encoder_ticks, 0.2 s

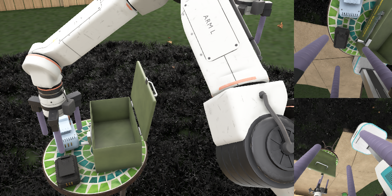R joints 133 29 72 102 93 106 -129, 508 -42 938, 0 0 -100, -31 -95 0, 116. L joints 130 -3 -51 104 66 -63 -32, 489 551 719, -1 0 -100, 39 -92 0, 102. Torso joints 497. Camera -131 514 1254, 77 -29 -57, -35 -94 1
3560,2374,2872,3210,3108,3256,579,116,3532,2015,1467,3231,2803,1334,1682,102,497

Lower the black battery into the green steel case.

3560,2374,2872,3209,3108,3257,578,116,3475,2043,1491,3215,2840,1389,1679,102,497
